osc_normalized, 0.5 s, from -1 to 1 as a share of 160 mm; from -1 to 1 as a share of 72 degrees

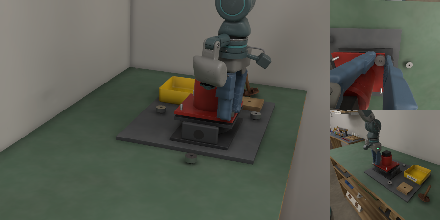R 515 153 86, 0 0 -100, -2 100 0, 25. Camera 40 1086 488, 53 -77 -36, -82 -58 4

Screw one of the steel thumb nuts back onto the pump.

[0.055, -0.039, -0.002, 0.003, 0.004, -0.750, 0.18]
